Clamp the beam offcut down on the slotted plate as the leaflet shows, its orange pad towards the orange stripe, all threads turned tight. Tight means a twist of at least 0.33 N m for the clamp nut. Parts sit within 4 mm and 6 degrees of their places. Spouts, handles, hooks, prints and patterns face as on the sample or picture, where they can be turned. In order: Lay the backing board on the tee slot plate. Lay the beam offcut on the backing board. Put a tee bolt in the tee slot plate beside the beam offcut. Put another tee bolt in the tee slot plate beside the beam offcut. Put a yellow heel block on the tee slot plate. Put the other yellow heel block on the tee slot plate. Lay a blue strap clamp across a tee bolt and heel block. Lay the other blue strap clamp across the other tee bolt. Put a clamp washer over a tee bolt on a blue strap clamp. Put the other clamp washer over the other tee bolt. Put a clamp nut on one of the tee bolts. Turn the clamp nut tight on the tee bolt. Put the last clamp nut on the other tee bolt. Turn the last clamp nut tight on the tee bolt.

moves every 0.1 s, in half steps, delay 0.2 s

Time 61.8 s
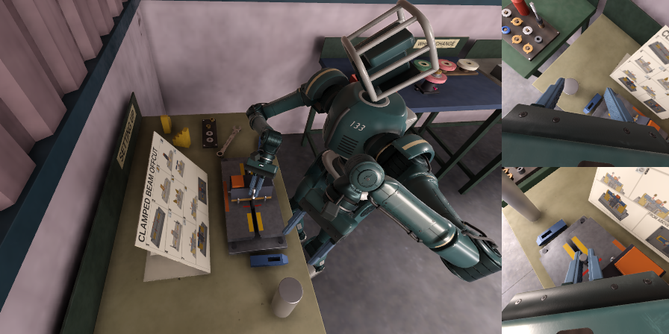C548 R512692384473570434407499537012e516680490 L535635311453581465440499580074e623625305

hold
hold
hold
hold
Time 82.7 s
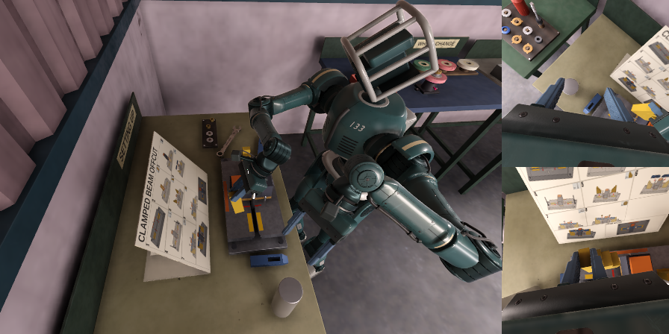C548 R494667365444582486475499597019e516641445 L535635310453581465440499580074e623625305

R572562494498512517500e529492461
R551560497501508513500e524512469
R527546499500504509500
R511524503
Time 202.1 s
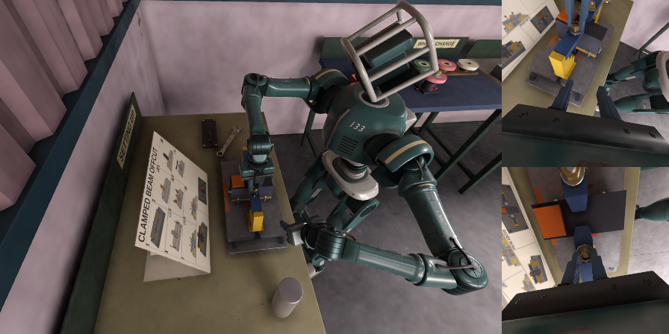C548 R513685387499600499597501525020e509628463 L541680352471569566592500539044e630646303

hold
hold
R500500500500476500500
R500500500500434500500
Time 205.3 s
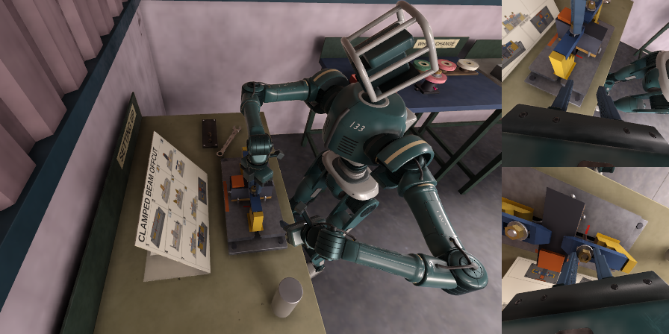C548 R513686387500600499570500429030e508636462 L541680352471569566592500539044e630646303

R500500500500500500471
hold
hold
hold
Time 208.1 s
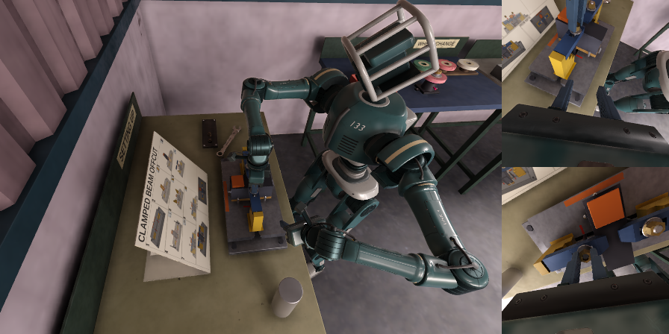C548 R513686387499600500511500599020e509632462 L541680352471569566592500539044e630645303

R502502499499608498500
R502502499499608498500
R502502499499602498500
R500502500499564498500
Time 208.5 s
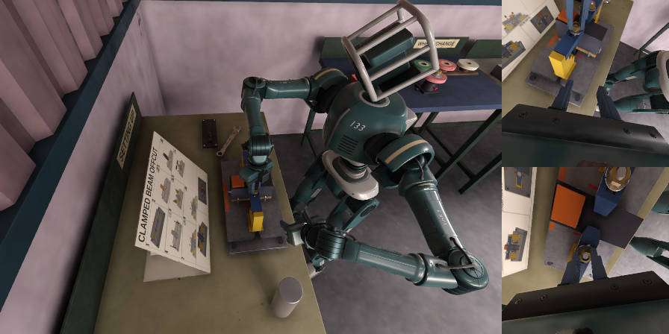C548 R513686387499600500579501561020e509631462 L541680352471569566592500539044e630645303

R500502500499524498500
hold
hold
R500502500499498498510
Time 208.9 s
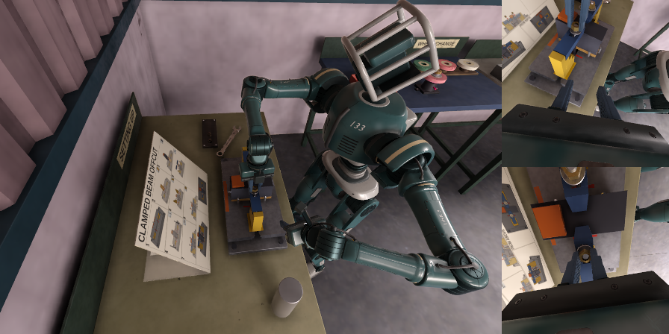C548 R513686387499600500597501526020e509631462 L541680352471569566592500539044e630645303

hold
hold
hold
R500500500500492500500
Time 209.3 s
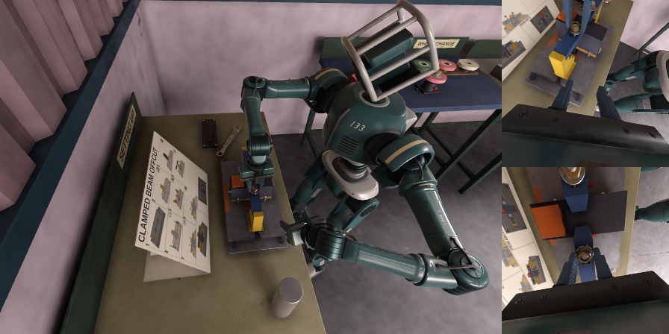C548 R513686387500600500596500527030e509631462 L541680352471569566592500539044e630645303

R500500500500456500500
R499500498498416501500
R499500498498396501500
R500500500501392502500
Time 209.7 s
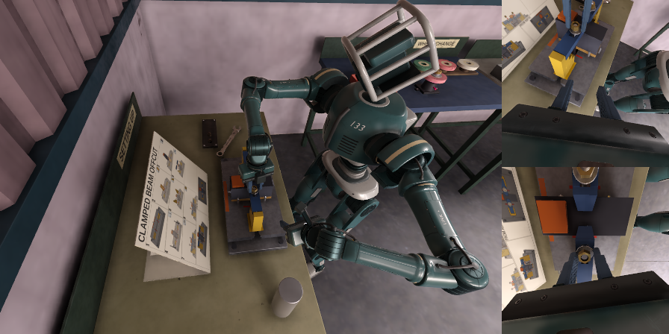C548 R513686387500600500588500547030e509631462 L541680352471569566592500539044e630645303

R500500500501390502500
R500500500500390500500
R500500500500392500500
R500500500498392501500
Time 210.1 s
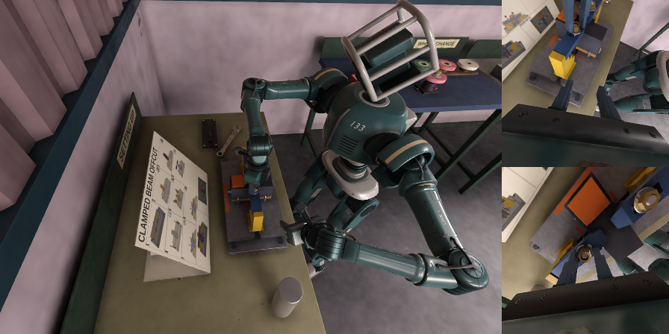C548 R513686387499600500527500596030e509632462 L541680352471569566592500539044e630645303

R500498500498390501500
R500498500500392500500
R499500498500392500500
R499500498500390500500
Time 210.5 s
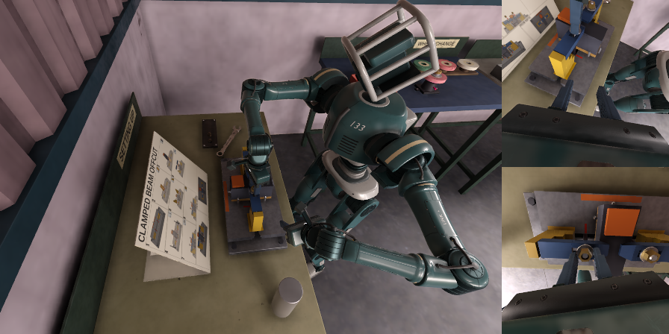C548 R513686387499600500450500586030e508633462 L541680352471569566592500539044e630645303

R500500500498390501500
R500500500498392501500
R500500500500392500500
R500500500500392500500
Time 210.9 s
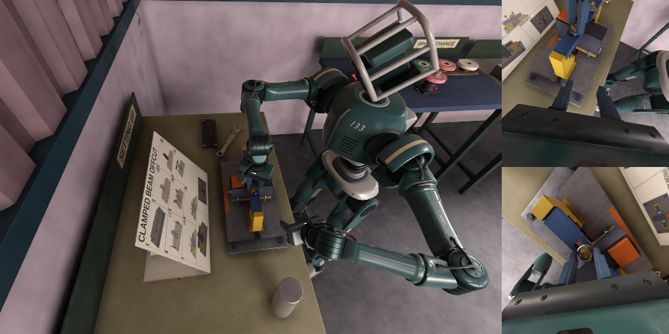C548 R513686387499600499406500533030e508634462 L541680352471569566592500539044e630645303

R500500500500392500500
R500500500498392501500
R499500498498390501500
R499500498501390502500
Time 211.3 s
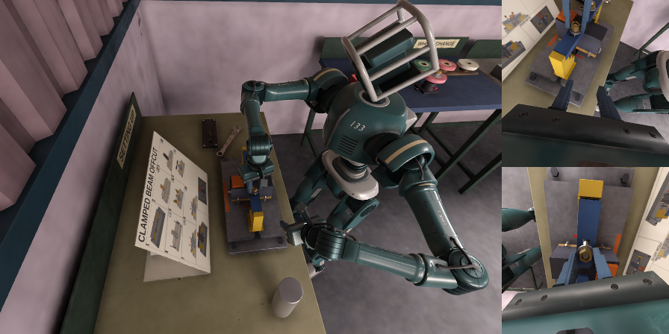C548 R513686387500600499411499455030e508635462 L541680352471569566592500539044e630645303

R500500500501392502500
R500500500500392500500
R498500501500392500500
R500500500500392500500
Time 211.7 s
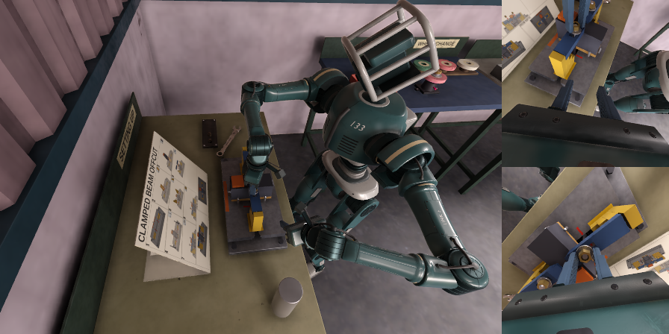C548 R513686387499600499480499402030e508636462 L541680352471569566592500539044e630645303

R502500499500390500500
R500500500500398500500
R500500500500436500500
R500500500500476500500
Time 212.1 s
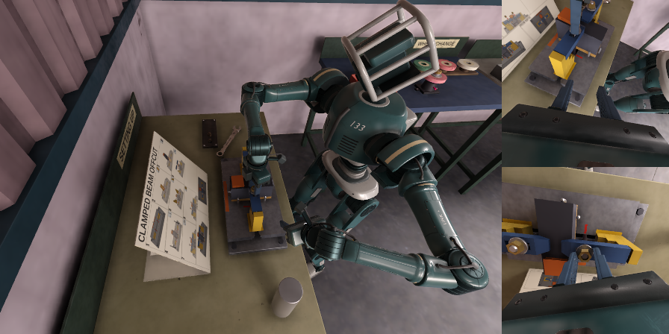C548 R513686387500600500557500418030e508636462 L541680352471569566592500539044e630645303

hold
hold
R500500500500502500471
hold
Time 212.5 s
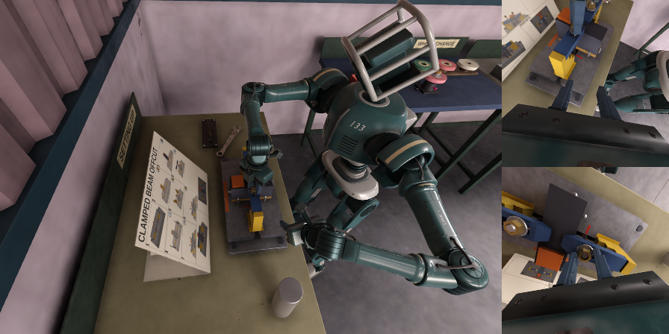C548 R513686387500600500572500430030e508636462 L541680352471569566592500539044e630645303

hold
hold
R500500500500506500500
R500500500500544500500
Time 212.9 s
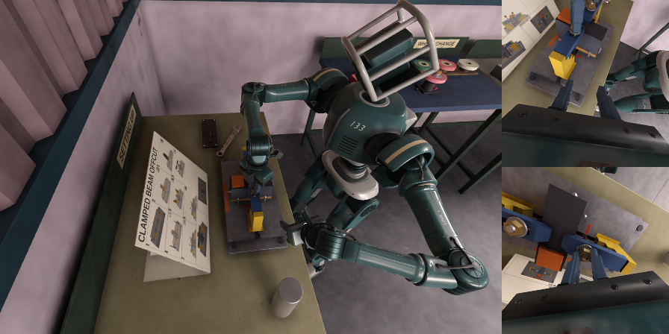C548 R513686387500600500571500430020e508636462 L541680352471569566592500539044e630645303

R500500500500586500500e500488504
R500500500500606500500
R500500500500608500500
R500500500500608500500
